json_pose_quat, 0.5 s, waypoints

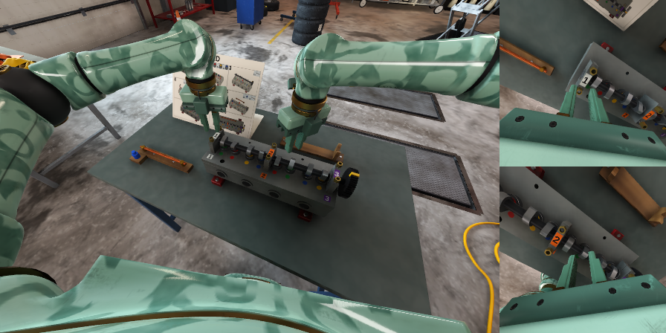R 469 -62 193, 0 0 -100, 55 -83 0, 23. L 512 186 193, 0 0 -100, 5 -100 0, 23. Base. Camera 133 11 532, 59 9 -80, 15 -99 0
{"right": {"position": [0.469, -0.062, 0.193], "rotation": [0.001, -0.957, -0.290, -0.002], "gripper": 0.023}, "left": {"position": [0.512, 0.186, 0.193], "rotation": [0.002, -1.000, -0.023, 0.001], "gripper": 0.023}, "base": [0.000, 0.000, 0.000]}

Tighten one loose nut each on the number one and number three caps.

{"right": {"position": [0.449, -0.098, 0.193], "rotation": [0.001, -0.707, -0.707, -0.002]}, "left": {"position": [0.523, 0.182, 0.193], "rotation": [0.002, -0.871, -0.490, 0.000]}}
